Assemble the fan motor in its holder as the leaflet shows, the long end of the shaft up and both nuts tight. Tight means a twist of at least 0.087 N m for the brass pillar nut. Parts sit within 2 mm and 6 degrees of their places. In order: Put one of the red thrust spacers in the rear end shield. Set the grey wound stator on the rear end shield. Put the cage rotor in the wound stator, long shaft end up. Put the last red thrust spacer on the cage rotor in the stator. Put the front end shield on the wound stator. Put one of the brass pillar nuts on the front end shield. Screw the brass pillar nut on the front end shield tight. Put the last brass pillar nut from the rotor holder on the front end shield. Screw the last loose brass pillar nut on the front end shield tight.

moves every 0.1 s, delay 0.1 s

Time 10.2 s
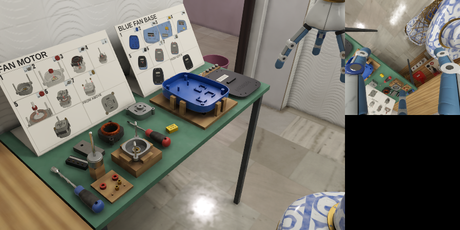C535 R590582416500600499456500410142t500418647i571541647m429541647e625519343

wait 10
R500499500t500506500i495497500m505497500
Rt500512500i490494500m510494500
Rt500511500i490494500m510494500
Rt500509499i491495499m509495499
Rt500506500i491495500m509495500
Rt500505500i490495500m510495500
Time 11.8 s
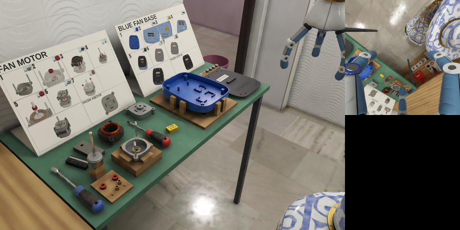C535 R590581416500600499456500410116t500433647i557533647m443533647e625519343

Rt500506500i490494500m510494500
Rt500507500i490494500m510494500
Rt500508500i490494500m510494500 B503499500
Rt500508500i490494500m510494500 B510497500
R499500501t500508500i490494500m510494500 B519495500
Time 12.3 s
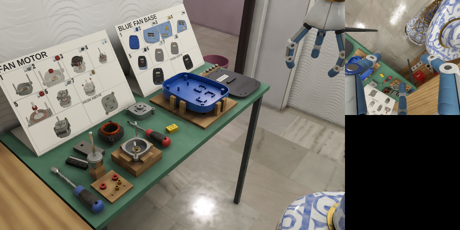C535 R588581417500600499456500410087t500444647i542524647m458524647e623519344

Rt500508500i490494500m510494500 B527493500
Rt500509500i489494500m511494500 B534491500
Rt500510500i489494500m511494500 B540489500
Rt500512500i489494500m511494500 B544488499
Rt500512500i490494500m510494500 B545487499
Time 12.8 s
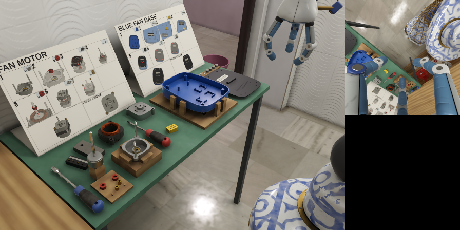C535 R573581431500600499456500410053t500458647i527516647m473516647e608519358

Rt500512500i495497500m505497500 B544487500
Rt500513500i496497500m504497500 B542489500
Ri498499499m502499499 B538490500
Rt500509496i485492493m515492493 B532491500
Rt500503500i499500500m501500500 B524493500
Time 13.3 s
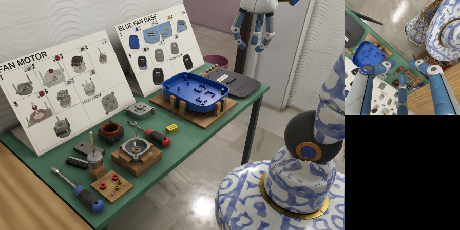C535 R556581446501600499456500410028t500475646i518510645m482510645e591519373

Rt500506498i494496498m506496498 B515496500
Rt500498502i506503503m494503503 B506499500
Rt500500501
Ri505503502m495503502
hold
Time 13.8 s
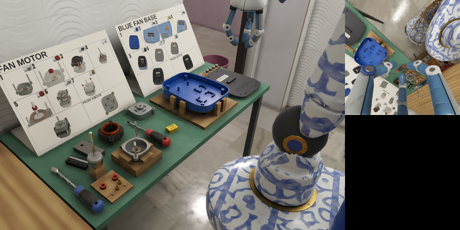C535 R553581448500600499456500410028t500477647i518511646m482511646e588519375

hold
hold
R493504496500503500500
R484509492500506500500
R473514487500511500500
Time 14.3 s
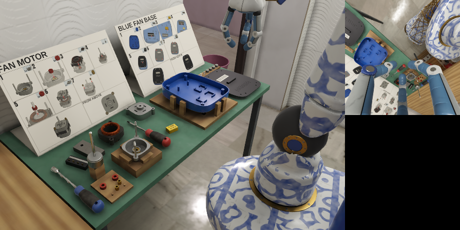C535 R550583446501600499452500412029t500478647i519511647m481511647e588519375

R465518483500516500500
R460521480500521501500
R458523478500524501500
R457523478500526501500
R457522478500527501500
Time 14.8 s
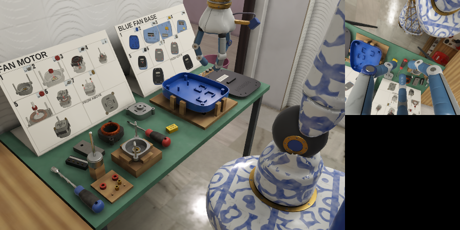C535 R528595435501600500421501438029t500478647i519511647m481511647e582519376

R458523478500527501500
R457523478499527501500
R457523479499526501500
R457522479500525502500
R459522479500523502500
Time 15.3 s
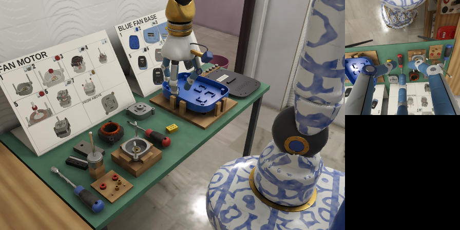C535 R505608424501600500401501484029t500478647i519511647m481511647e569518381

R462520480500519501500
R470516485500513501500
R479511490500508501500
R490505495500504501500
hold
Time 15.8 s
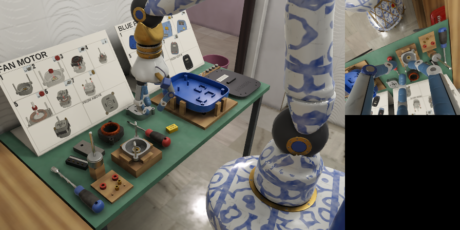C535 R491615416501600500400501506029t500478647i519511647m481511647e558520384

hold
R500499500500500501500
hold
R500500500
hold
hold
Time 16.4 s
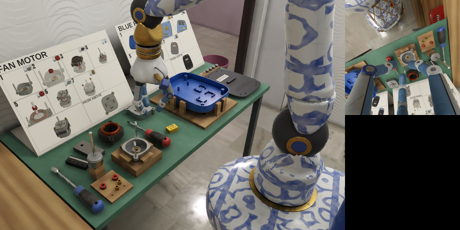C535 R491615416500600500400500506029t500478647i519511647m481511647e558520384

hold
R493500497
R485501492
R475504486
R469509483
R466518481
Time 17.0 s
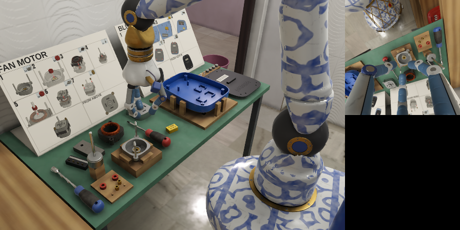C535 R483616412500600500400500506029t500478647i519511647m481511647e551522385

R468527482
R474535485
R480540488
R485543492499500501500
R490545495
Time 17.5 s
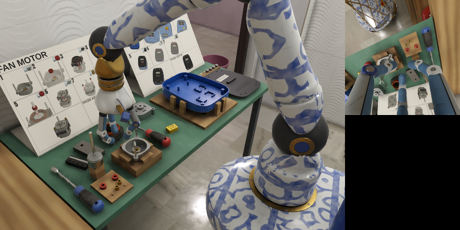C535 R468634404501600500400501506029t500478647i519511647m481511647e533529387

R494544497
R497540498
R499531499
R500521500
R501510500500500500500
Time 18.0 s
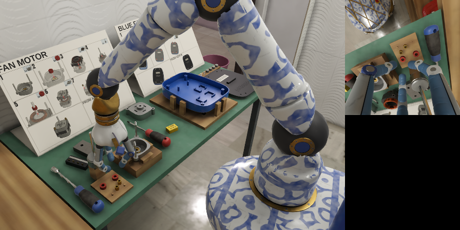C535 R466655402501600500400501506029t500478647i519511647m481511647e522536389

R501503500
hold
hold
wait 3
R499508500500497500500t500501499i498499499m502499499
R499517500501494500500t500505498i494496497m506496497
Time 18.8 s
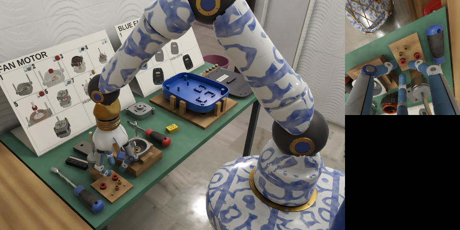C535 R466657402501600500400501506029t500478647i519511647m481511647e521538389

R499520500t500501500i499499500m501499500
R500517500t500503499i496498498m504498498
R500510500t500499501i501501501m499501501
R500504500t500503501i498499501m502499501
hold
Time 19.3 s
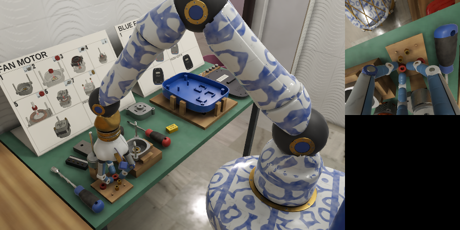C535 R465665402501600501400501501022t500480646i516509645m484509645e517541390

Rt500504501i497498501m503498501
Rt500505500i496498500m504498500
Rt500505500i496498500m504498500
Rt500501500i498499500m501500500
Rt500504498i495497497m505497497
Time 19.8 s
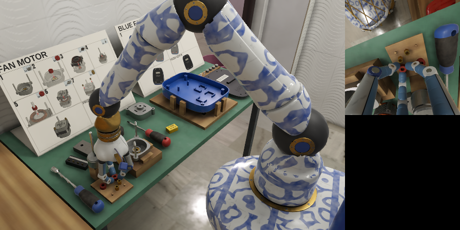C535 R465665402501600501400501501015t500485647i513508647m487508647e517541390

Rt500507496i490494494m510494494
Rt500510494i487492492m513492492
Ri488493493
Rt500509496i488494494
hold
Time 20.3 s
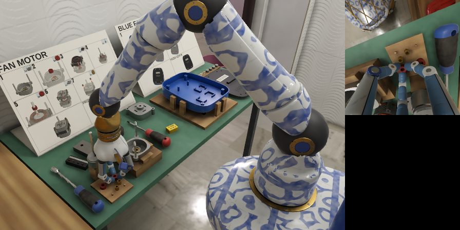C535 R465665402501600501400501501012t500486646i512506646m488507646e517541390

R500498500i488495494
R500492500
R500484500
R501472501500499500500
R502462502500498500500
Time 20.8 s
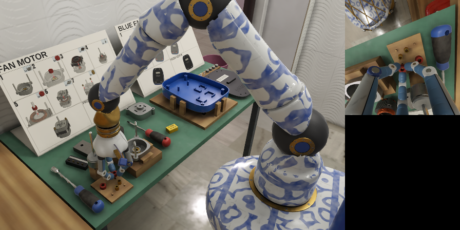C535 R465658402500600501400500501012t500486646i512507646m487507646e521538389

R504457506500498500500
R506456511500498500500
R512461520500498499500
R517470528500498499500
R521488534500497500500
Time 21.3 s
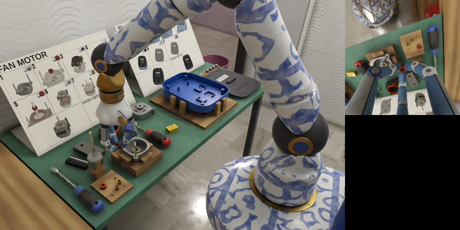C535 R471637411500600501400500497012t500486646i512507646m487507646e535529390

R523505536
R518522530500498499500
R512531520500498499500
R506529510
R503521503
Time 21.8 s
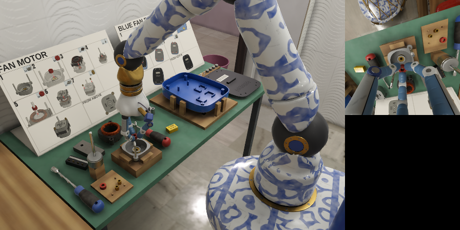C535 R479648424501600500400501493012t500486646i512507646m487507646e533531397

R501510500
R501503500
hold
hold
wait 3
Ri488496494
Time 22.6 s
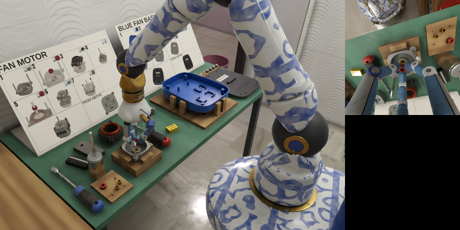C535 R480650424501600500400501493012t500486646i512507646m487507646e532532397

hold
hold
R499507500500499500500
R498514500
R499515500
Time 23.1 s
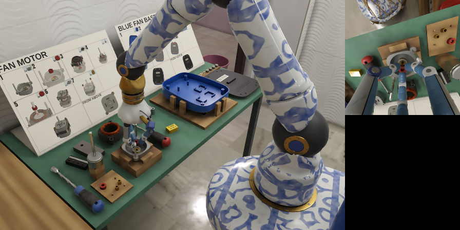C535 R479653424501600500400501492012t500487646i512507646m487507646e530533398

R500511500
R500506500
R500502500
hold
hold
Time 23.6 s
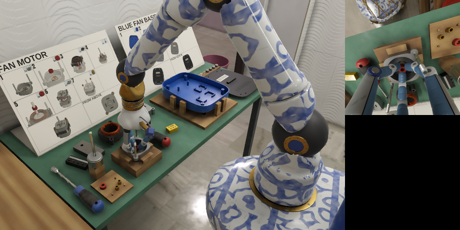C535 R479657424501600500400501492012t500487646i512507646m487507646e528535399

Rt500504498i494498497m506496497
Rt500499500i499500500m501500500
Ri501500500m499500500
Rt500499500i501501500m499501500
Rt500498500i502501500m499501500
Rt500497500i502501500m498501500
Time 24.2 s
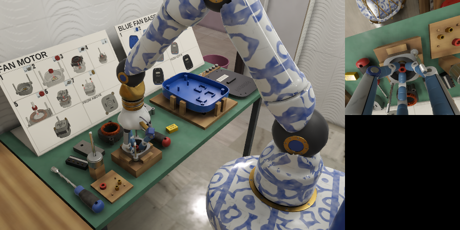C535 R479657424501600500400501492016t500485647i513508646m485508647e528535399

hold
Ri502501500
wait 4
Rt500499500i502501500
hold
hold
Ri502501501
Ri502501501
hold
Ri502501501
R500496500
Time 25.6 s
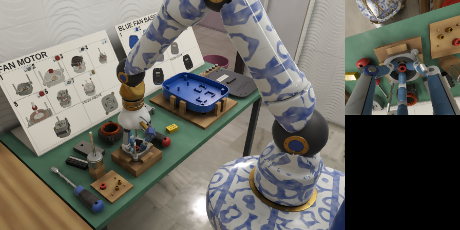C535 R479657424500600500400500492022t500481647i516509646m484509647e529535399

R500488500
R500478501
R499469501499499500500i500499500
R495463505499498500500t500495500i504502500m495503500
R490461512500497499500t500489500i509505500m490506500
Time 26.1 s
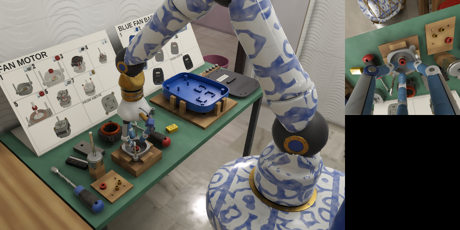C535 R478645425500600500400500491023t500481647i517510647m483509647e535530397

R483466521500497499500t500484500i513508500m486508500
R475476529500497500500t500482500i515509500m484509500
R471489534500497500500t500482500i516509500m484510500
R469500535500497500500t500482500i517510500m484510500
R471512533500497500500t500486500i513508500m487508500e471528519
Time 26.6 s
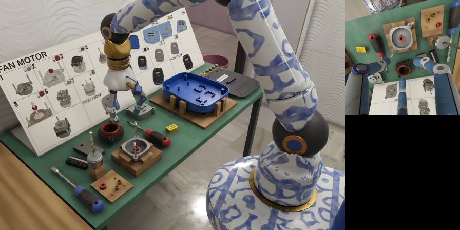C535 R466632439501600499401501485069t500457647i536521647m464521647e528536404

R474524529501497500500t500492500
R480534522501497501500
R488539514501497501500
R495535507
R497527503501499501500
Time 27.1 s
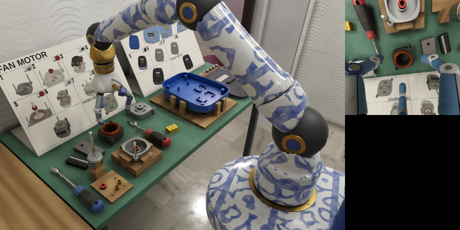C535 R456647451501600500402501480092t500446647i546527647m453527647e517551412

R499517501500499501500
hold
hold
hold
R500500500
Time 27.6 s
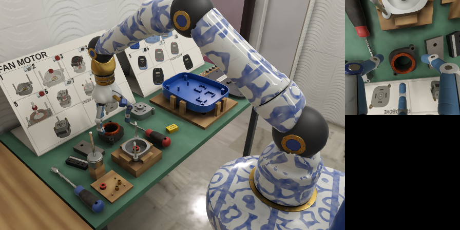C535 R455653451501600500402500479092t500446647i546527647m453527647e516553413

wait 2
R500506500
R500512500
R500518500
R500520501t500502500i498499500m502499500
R500518500t500503500i496497500m504497500
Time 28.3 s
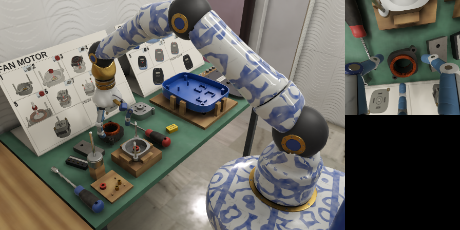C535 R455659451501600500402501479092t500446647i546527647m453527647e514556414

R500513500t500510499i488493499m512493499
R500507500t500503500i497498500m503498500
Rt500507500i496497500m504497500
Rt500505500i493496499m507496499
Rt500515498i481489496m519489496
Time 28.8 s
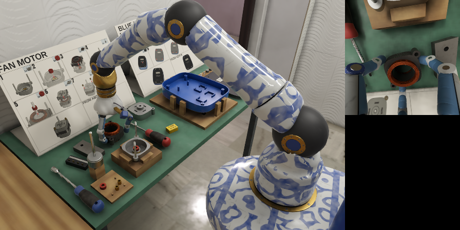C535 R455664451501600500402501479076t500453647i539523647m461523647e513558415

R500500500t500522495i471483491m529483491
Rt500524494i471483490m529483490
hold
Ri472483490
R500498500
R500491500
R501480499501501500500
R502465498501502500500
R504452496500502500500
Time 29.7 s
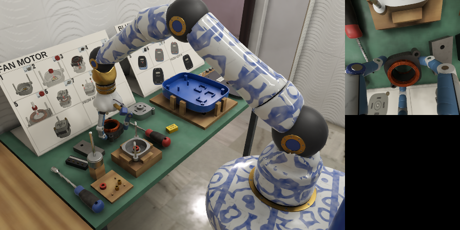C535 R455657451501600500402501480074t500453646i537523646m463525646e515554413

R508448492499503500500i475482491m526480491
R512449487499503500500i477486492m525478490
R518456480500503500500i480488493m524475490
R525463473500504500500i483490494m523474490
R531474467500504499500m522473491
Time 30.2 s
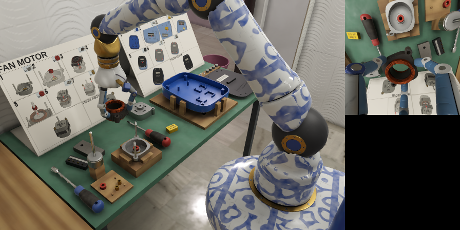C535 R464633442500600500401500486071t500452646i531518645m463527646e528537403

R533485464499503499500
R532497464499503499500i484490495m522472490
R530507468
R520514479500502499500m522471490
R509516490i486491495
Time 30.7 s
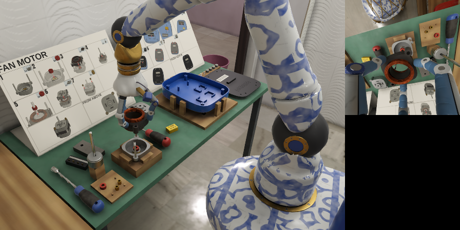C535 R479633425500600500400500491071t500451646i530518645m461525647e540527393

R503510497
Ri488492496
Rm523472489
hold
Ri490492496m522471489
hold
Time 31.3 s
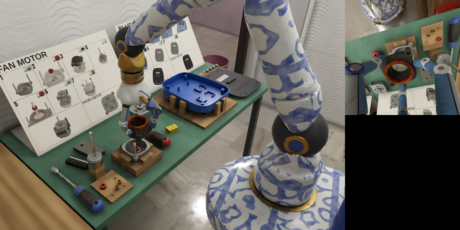C535 R480636424501600500400501492071t500451646i529518645m460523647e539527394

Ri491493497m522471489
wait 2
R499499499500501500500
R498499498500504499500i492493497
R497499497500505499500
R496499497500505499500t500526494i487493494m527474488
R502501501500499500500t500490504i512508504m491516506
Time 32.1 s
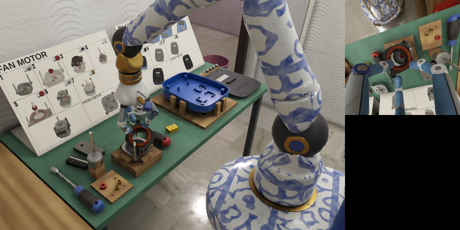C535 R479636423502600500400502498029t500476641i520511642m481498637e538528393

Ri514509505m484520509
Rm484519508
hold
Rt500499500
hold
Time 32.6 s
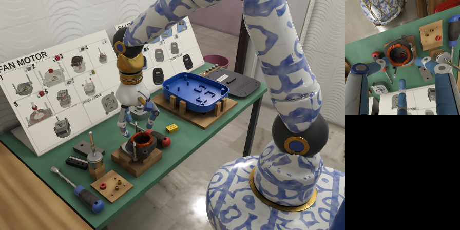C535 R479636424501600500400501495063t500461647i534520647m466519647e538528394

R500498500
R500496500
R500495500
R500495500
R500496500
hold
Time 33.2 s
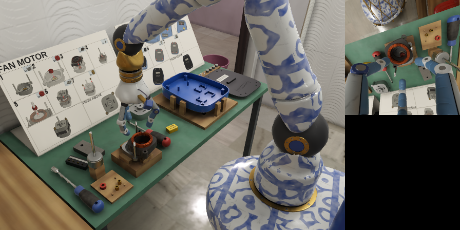C535 R479634424501600500400501495063t500461647i534520647m466520647e539527393

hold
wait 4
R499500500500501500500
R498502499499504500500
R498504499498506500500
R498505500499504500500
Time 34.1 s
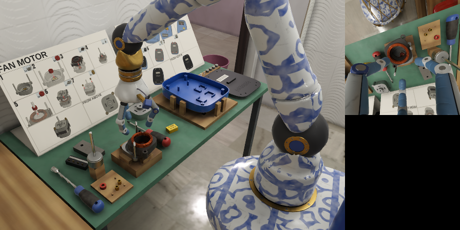C535 R479635423501600499400501499063t500461647i534520647m466520647e538528394

R499505500500502500500
R500504500500501500500
R500504500
R500505500
R500504499
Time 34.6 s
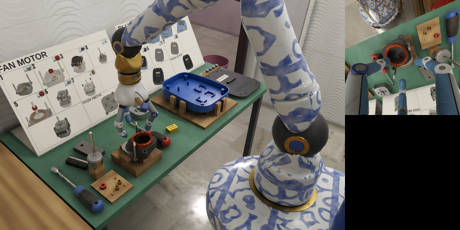C535 R478637424501600498400502503063t500461647i534520647m466520647e537529394

hold
R500500500
hold
hold
R501509500
R501518500500501499500
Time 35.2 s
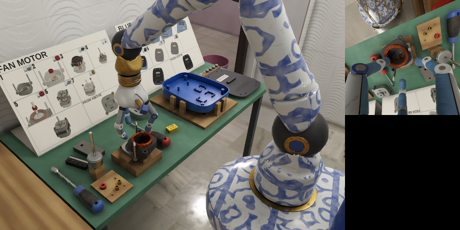C535 R479640423501600498400501503063t500461647i534520647m466520647e536529395

R500522500
R500523500
R501519500
R501513500
R501506500t500497500
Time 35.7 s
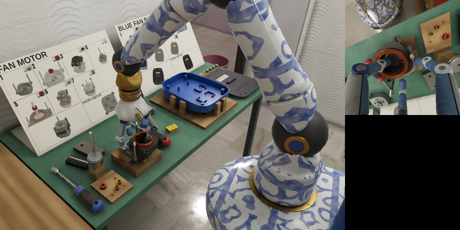C535 R478650423503600498400503503062t500462647i534520647m466520647e530533397

hold
Rt500498500
Rt500499500
Rt500498500i503502500m497502500
Rt500492500i508504500m492504500
R500499500t500488500i512507500m489507500
